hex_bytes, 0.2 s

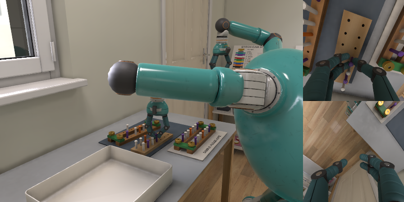R 363 193 1261, 1 100 0, -97 1 -23, 29, tips 0 -24 145, 12 23 147, -12 23 147. L 18 396 908, 0 100 -1, 93 0 -36, 3, tips 0 5 144, 12 -17 147, -12 -11 146. Base. Camera 445, -1 27 96, 100 2 0

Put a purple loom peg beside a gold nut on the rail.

800800800800800800C3F8008008008008008008008008007FA7FC6F1800800800FFF800800800800800800800800800800800800
